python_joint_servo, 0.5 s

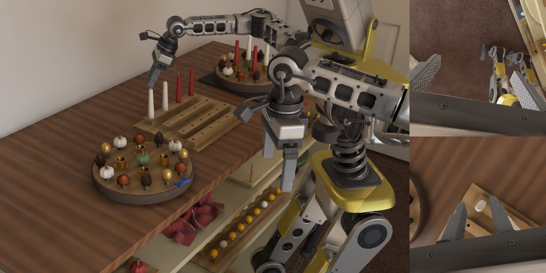R joints 52 86 -54 88 -93 64 2, 463 -531 168, 43 0 -90, 0 -100 0, 36. L joints 7 115 19 119 125 -99 35, 296 341 356, 0 0 -100, 0 -100 0, 110. Torso joints 422. Base. Camera 608 1184 914, -17 -86 -49, -98 18 3
right.servo_j([0.916, 1.503, -0.936, 1.538, -1.620, 1.112, 0.028])
right.gripper.move(0.036)
left.servo_j([0.115, 2.011, 0.338, 2.078, 2.182, -1.721, 0.605])
left.gripper.move(0.110)
torso.move(0.422)
base.move(0.000, 0.000, 0.000)

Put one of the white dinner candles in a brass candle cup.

right.servo_j([0.816, 1.469, -0.999, 1.511, -1.649, 0.954, 0.035])
